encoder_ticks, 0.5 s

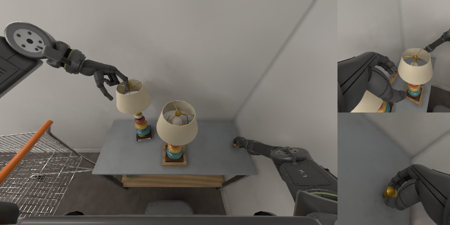R joints 49 43 -117 33 -140 -7 -102, 510 -493 27, 0 0 -100, 99 -16 0, 21, tips 13 22 104, 20 56 105, 5 56 105, -8 33 53, -18 33 48. L joints 89 66 -65 113 119 -71 17, 430 165 575, -32 -36 -88, -75 67 0, 47, tips 12 -9 105, 20 -69 105, 5 -69 105, -8 -34 55, -18 -32 50. Torso joints 878. Base. Head 0 48. Camera 133 0 807, 67 0 -74, 0 -100 0
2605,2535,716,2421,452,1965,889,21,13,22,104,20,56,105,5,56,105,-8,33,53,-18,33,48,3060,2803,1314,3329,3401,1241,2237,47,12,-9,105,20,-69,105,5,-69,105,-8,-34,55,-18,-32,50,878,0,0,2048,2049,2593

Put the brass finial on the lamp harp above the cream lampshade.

2645,2638,789,2600,429,2056,824,6,13,33,101,19,49,103,5,49,103,-8,33,49,-17,33,45,3060,2803,1313,3329,3401,1241,2236,47,12,-9,105,20,-68,105,5,-68,105,-8,-34,55,-18,-32,50,878,0,0,2048,2049,2593
